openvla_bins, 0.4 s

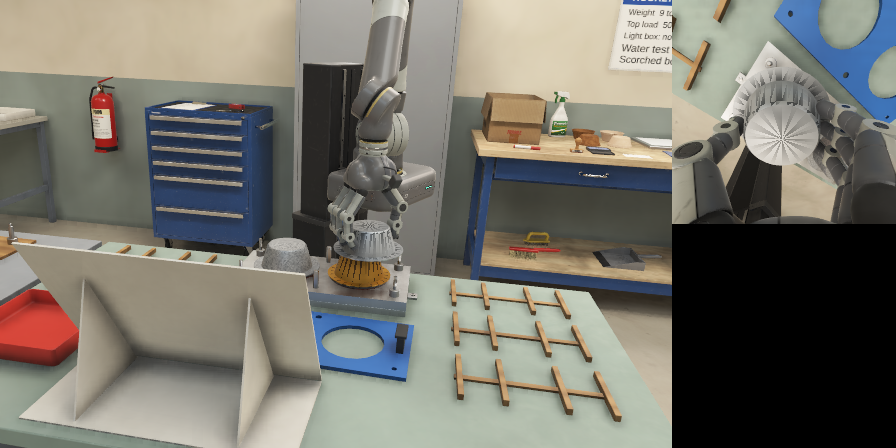R 71 20 1186, -4 95 31, -91 10 -41, 99, tips 0 -64 176, 30 50 178, 0 58 178, -30 50 178. Base. Camera 549, 4 -95 -32

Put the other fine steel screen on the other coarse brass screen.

117 129 147 128 128 128 141 128 128 128 128 128 128 128 128 128 128 128 128 128 128 128
